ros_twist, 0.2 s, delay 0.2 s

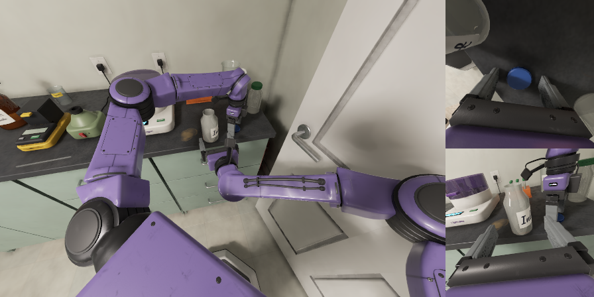R 427 273 953, 67 73 -14, 74 -67 0, 94. L 590 281 894, 0 -1 -100, 98 18 0, 80. Camera 116 42 1357, 55 35 -76, 54 -84 0

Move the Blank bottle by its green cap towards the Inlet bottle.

right_twist: {linear: {x: 0.023, y: -0.136, z: 0.039}, angular: {x: -0.02, y: -0.05, z: -0.62}}
right_gripper: {position: 0.094}
left_twist: {linear: {x: 0.056, y: -0.002, z: 0.253}, angular: {x: 0.10, y: -0.86, z: -1.86}}
left_gripper: {position: 0.080}
